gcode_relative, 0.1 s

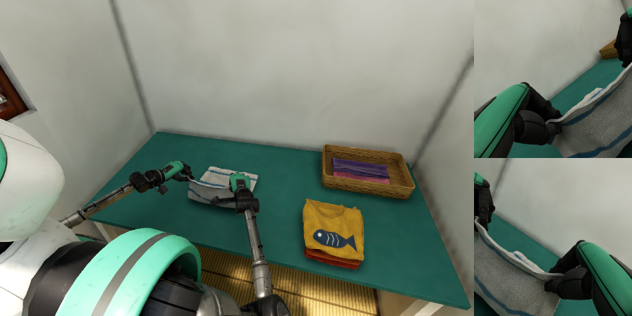R 582 -107 955, 42 36 -83, 81 27 53, 0, tips 13 40 126, 19 54 126, 4 52 127, -13 47 122, -27 49 110. L 586 85 955, 46 -29 -84, -80 26 -54, 0, tips 15 -40 125, 25 -49 125, 3 -49 126, -12 -47 122, -27 -49 110. Base. Camera -52 -361 1651, 74 26 -62, 31 -95 -4

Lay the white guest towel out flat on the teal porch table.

T1 G91 G1 X-6.8 Y-0.5 Z-7.1 A-0.2 B0.5 C-0.1 S0.0
T2 G91 G1 X-7.0 Y-0.6 Z-6.6 A0.0 B0.5 C0.0 S0.0
